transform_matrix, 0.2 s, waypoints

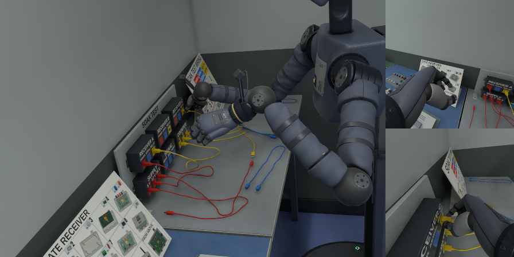R 608 -413 178, 61 -26 -75, -41 -91 -2, 1, tips 14 36 123, 16 59 126, 7 45 62, -10 43 56, -22 42 51. L 532 277 385, 41 -52 -75, -89 -40 -21, 11, tips 15 -29 124, 15 -65 126, 6 -44 74, -10 -40 66, -21 -39 60. Base. Camera 474 1423 953, 6 -90 -43, -99 1 -15
right matrix: 0.677 -0.406 0.614 0.608 -0.313 -0.914 -0.259 -0.413 0.666 -0.017 -0.745 0.178; gripper: 0.001; thumb: 0.014 0.036 0.123; index: 0.016 0.059 0.126; middle: 0.007 0.045 0.062; ring: -0.010 0.043 0.056; little: -0.022 0.042 0.051
left matrix: 0.185 -0.892 0.411 0.532 -0.753 -0.398 -0.525 0.277 0.632 -0.212 -0.745 0.385; gripper: 0.011; thumb: 0.015 -0.029 0.124; index: 0.015 -0.065 0.126; middle: 0.006 -0.044 0.074; ring: -0.010 -0.040 0.066; little: -0.021 -0.039 0.060
base: 0.000 0.000 0.000

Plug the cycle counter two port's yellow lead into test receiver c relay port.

right matrix: 0.679 -0.390 0.622 0.612 -0.303 -0.921 -0.246 -0.413 0.668 -0.021 -0.744 0.176; gripper: 0.000; thumb: 0.022 0.063 0.111; index: 0.022 0.027 0.110; middle: 0.007 0.045 0.063; little: -0.021 0.041 0.053
left matrix: 0.186 -0.893 0.410 0.533 -0.753 -0.398 -0.524 0.276 0.631 -0.211 -0.747 0.383; gripper: 0.010; thumb: 0.015 -0.028 0.124; middle: 0.006 -0.043 0.074
